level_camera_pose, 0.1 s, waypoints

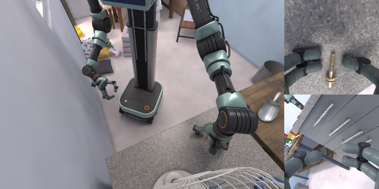R -197 675 447, 74 22 -64, -56 73 -39, 30, tips 0 -24 129, 12 23 131, -12 23 131. L 250 585 151, 3 100 5, -84 0 54, 29, tips 0 24 129, 12 -23 130, -12 -22 131. Camera 1455, -4 84 55, 100 4 0
R451669362574522436444573461030t500500500i500500500m500500500 L563646288503600505416500554029t500500500i500500500m500500500

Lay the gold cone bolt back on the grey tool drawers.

R451669362573523436444573461030 L563646288503600505416500554034t500501500i500496501m500498500
